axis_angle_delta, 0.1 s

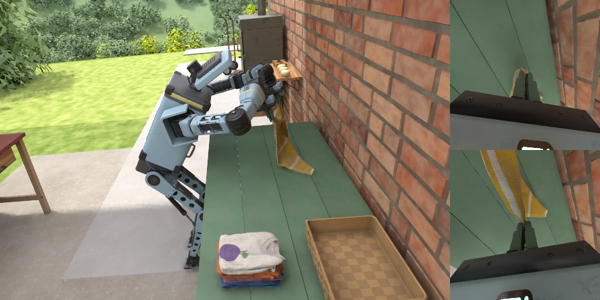R 530 -153 1051, 38 -1 -93, 89 -26 37, 4. L 607 84 1053, 37 -1 -93, 79 -52 32, 4. Base. Camera 332 -1804 1717, -4 89 -45, 100 0 -9

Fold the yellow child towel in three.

right position: 1.9 0.5 3.4; rotation: -0.28 -0.74 0.61 5.4; gripper: 0.0
left position: -0.1 1.1 3.3; rotation: -0.32 -0.49 0.81 7.7; gripper: 0.1
base: 0.0 0.0 0.0
